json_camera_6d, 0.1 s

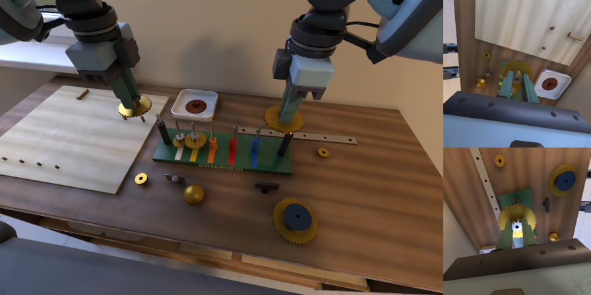R 129 -71 359, -1 61 79, -11 79 -61, 20. L -189 -102 376, 1 61 79, 12 -79 60, 20. Base. Head 9 52. Camera 1195, 0 -61 -79
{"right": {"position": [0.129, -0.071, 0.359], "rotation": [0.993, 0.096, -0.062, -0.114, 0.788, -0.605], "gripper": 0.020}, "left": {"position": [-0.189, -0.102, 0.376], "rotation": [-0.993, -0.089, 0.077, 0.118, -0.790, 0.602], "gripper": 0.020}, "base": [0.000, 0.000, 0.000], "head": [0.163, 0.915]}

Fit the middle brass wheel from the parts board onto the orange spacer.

{"right": {"position": [0.129, -0.071, 0.359], "rotation": [0.994, 0.095, -0.061, -0.113, 0.787, -0.606], "gripper": 0.008}, "left": {"position": [-0.138, -0.099, 0.371], "rotation": [-0.993, -0.087, 0.080, 0.118, -0.791, 0.601], "gripper": 0.009}, "base": [0.000, 0.000, 0.000], "head": [0.161, 0.915]}
